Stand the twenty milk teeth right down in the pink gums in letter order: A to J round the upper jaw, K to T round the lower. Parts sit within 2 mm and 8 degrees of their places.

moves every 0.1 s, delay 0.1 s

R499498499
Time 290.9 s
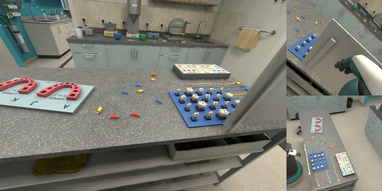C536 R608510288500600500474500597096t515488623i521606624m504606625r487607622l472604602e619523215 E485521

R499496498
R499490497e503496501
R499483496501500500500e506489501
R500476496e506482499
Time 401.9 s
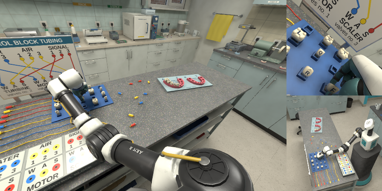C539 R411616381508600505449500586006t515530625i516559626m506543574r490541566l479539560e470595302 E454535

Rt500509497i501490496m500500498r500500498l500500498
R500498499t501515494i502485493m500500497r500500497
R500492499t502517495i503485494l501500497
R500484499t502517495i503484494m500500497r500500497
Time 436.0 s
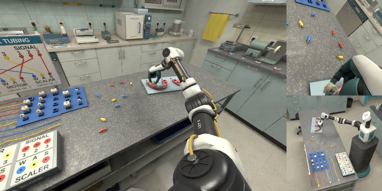C539 R524600415500600500407500536009t515529624i516561625m507545562r490543556l478542551e562577334 E454535

R531500505500495500500
R522500502500496499500
R513499499500498499500
R507499498500499499500
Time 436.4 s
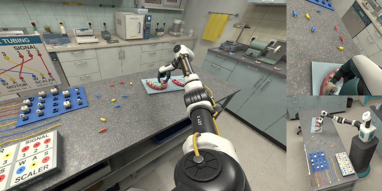C539 R538601418499600500404499528009t515529624i516561625m507545562r490543556l478542551e559572337 E454535

hold
hold
hold
hold
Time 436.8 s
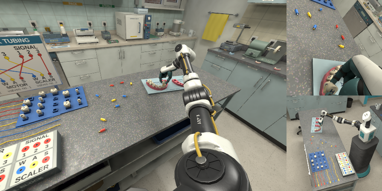C539 R540602418500600500404500527009t515529624i516561625m507545562r490543556l478542551e558572338 E454535

hold
R499498495t503516496i502485495
hold
hold
hold
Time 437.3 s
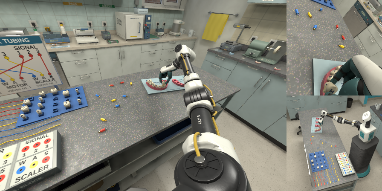C539 R540602418500600500404500527009t517529625i516561626m507545562r490543556l478542551e559572337 E454535

B500499500
B503491499
Rt501517495 B508478498
B511467498
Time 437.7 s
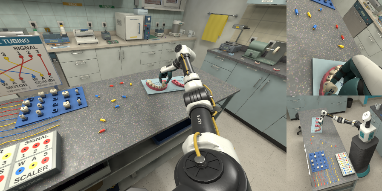C538 R541600419501600501404500527009t517529625i515561626m507545562r490543556l478542551e560572340 E454535

B512464498
B511468498
B507481498
hold
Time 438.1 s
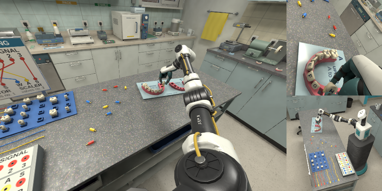C539 R540603417500600499404500527009t517529625i515561626m507545562r490543556l478542551e557572334 E454535

hold
hold
hold
Rt500516495
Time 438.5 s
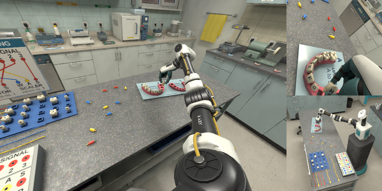C539 R540601418500600500404500527009t517529625i515561626m507545562r490543556l478542551e559572338 E454535

hold
hold
hold
hold
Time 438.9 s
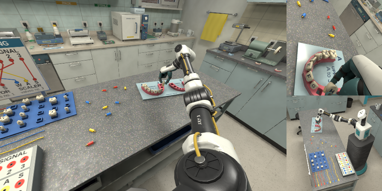C539 R540602418500600500404500527009t516529624i515561626m507545562r490543556l478542551e558572337 E454535

hold
R499507497
R498515498
R498513497
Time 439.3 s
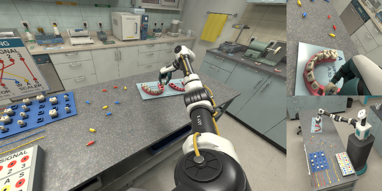C539 R540604418500600500404500527009t516529624i515561626m507545562r490543556l478542551e559573337 E454535

R499506497
R500501497
hold
hold
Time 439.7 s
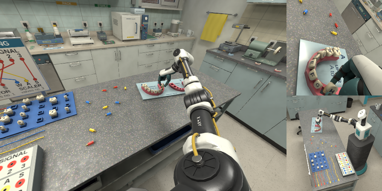C539 R539607418500600500404500527009t516529624i515561626m507545562r490543556l478542551e560574336 E454535

hold
R500499497
R500502497
R500503498
R499504497
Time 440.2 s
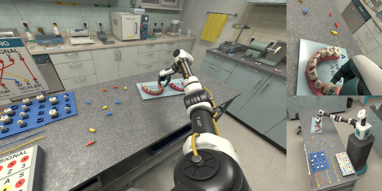C539 R539608418500600500404500527009t516529624i515561626m507545562r490543556l478542551e560574336 E454535

R499503497
R500503497
R500504497
R500504497
